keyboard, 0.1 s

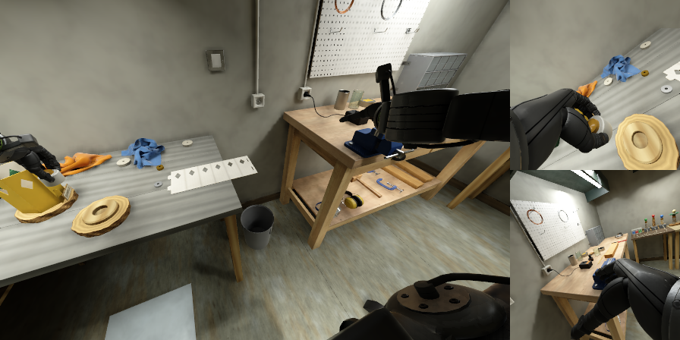R 265 160 425, -31 49 82, 92 -8 39, 81, tips 13 -10 103, 18 89 104, 3 90 105, -11 90 102, -24 88 86. L -537 285 346, 0 100 7, 50 6 -87, 30, tips 13 -18 104, 18 -59 105, 3 -63 105, -11 -58 102, -23 -58 91. Base. Head -22 38. Camera 1294, 0 62 78, 100 0 0

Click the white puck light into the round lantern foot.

L> x15 B -1 -9 -0.3
